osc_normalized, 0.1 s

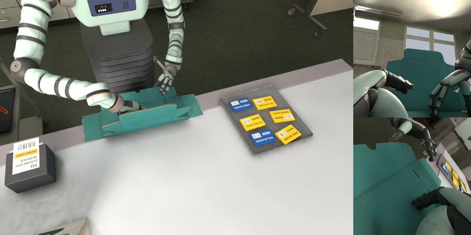R 513 -38 793, 7 2 -100, 0 100 2, 81, tips 13 -9 103, 18 89 104, 4 92 105. L 422 83 819, 49 -80 -34, -77 -21 -60, 81, tips 12 9 103, 18 -88 105, 3 -90 105. Base. Camera 1071 -91 1541, -55 23 -81, 34 94 3

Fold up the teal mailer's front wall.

[0.000, 0.000, 0.000, 0.000, 0.000, 0.000, -0.76, 0.000, -0.010, -0.002, 0.000, 0.000, 0.000, 0.001, -0.013, 0.004, 0.035, 0.007, 0.059, 0.000, 0.000, 0.000, -0.75, 0.000, 0.000, 0.000, 0.000, 0.000, 0.000, 0.000, 0.000, 0.000, 0.000, 0.000, 0.000]
